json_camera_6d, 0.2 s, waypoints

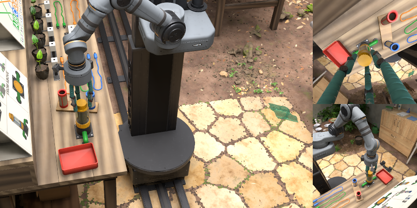R -298 -3 1859, -4 70 71, -43 -65 62, 53. Base. Camera 1494, 5 -70 -71
{"arm": {"position": [-0.298, -0.003, 1.859], "rotation": [-0.902, 0.281, -0.328, -0.430, -0.653, 0.623], "gripper": 0.053}, "base": [0.000, 0.000, 0.000]}

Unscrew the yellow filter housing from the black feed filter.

{"arm": {"position": [-0.297, -0.003, 1.859], "rotation": [-0.902, 0.282, -0.326, -0.430, -0.654, 0.623], "gripper": 0.013}, "base": [0.000, 0.000, 0.000]}
